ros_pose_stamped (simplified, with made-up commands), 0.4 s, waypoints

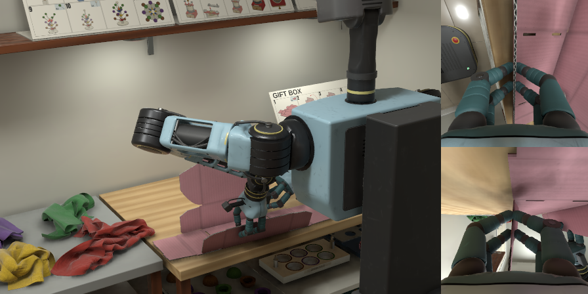R 503 -40 43, 8 87 -50, -100 9 0, 0, tips 19 -8 126, 19 4 126, -19 5 126, -19 -11 127. L 359 109 51, 38 -3 -93, 92 -7 38, 0, tips 19 5 130, 19 -7 130, -19 -7 130, -19 5 130. Base. Camera -972 952 827, 82 -47 -32, -51 -86 -3
right_pose: {position: {x: 0.5026, y: -0.0402, z: 0.0426}, orientation: {x: -0.585, y: 0.637, z: 0.338, w: 0.372}}
right_gripper: {position: 0.0000}
right_thumb: {thumb_x: 0.0187, thumb_y: -0.0084, thumb_z: 0.1263}
right_index: {index_x: 0.0186, index_y: 0.0041, index_z: 0.1255}
right_middle: {middle_x: -0.0186, middle_y: 0.0045, middle_z: 0.1262}
right_ring: {ring_x: -0.0186, ring_y: -0.0105, ring_z: 0.1275}
left_pose: {position: {x: 0.3587, y: 0.1086, z: 0.0506}, orientation: {x: 0.719, y: 0.668, z: 0.131, w: 0.142}}
left_gripper: {position: 0.0000}
left_thumb: {thumb_x: 0.0186, thumb_y: 0.0055, thumb_z: 0.1297}
left_index: {index_x: 0.0186, index_y: -0.0068, index_z: 0.1305}
left_middle: {middle_x: -0.0186, middle_y: -0.0069, middle_z: 0.1302}
left_ring: {ring_x: -0.0186, ring_y: 0.0054, ring_z: 0.1300}
base: {forward: 0.0000, left: 0.0000, turn_left: 0.000}

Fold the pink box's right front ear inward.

right_pose: {position: {x: 0.5017, y: -0.0397, z: 0.0372}, orientation: {x: -0.586, y: 0.637, z: 0.339, w: 0.369}}
right_thumb: {thumb_x: 0.0187, thumb_y: 0.0047, thumb_z: 0.1193}
right_index: {index_x: 0.0186, index_y: -0.0169, index_z: 0.1115}
right_middle: {middle_x: -0.0186, middle_y: -0.0203, middle_z: 0.1073}
right_ring: {ring_x: -0.0186, ring_y: 0.0185, ring_z: 0.1085}
left_pose: {position: {x: 0.3678, y: 0.1089, z: 0.0485}, orientation: {x: 0.729, y: 0.675, z: 0.078, w: 0.075}}
left_thumb: {thumb_x: 0.0186, thumb_y: -0.0181, thumb_z: 0.1138}
left_index: {index_x: 0.0186, index_y: 0.0291, index_z: 0.1014}
left_middle: {middle_x: -0.0186, middle_y: 0.0295, middle_z: 0.1019}
left_ring: {ring_x: -0.0186, ring_y: -0.0287, ring_z: 0.1028}
base: {forward: 0.0000, left: -0.0001, turn_left: 0.000}
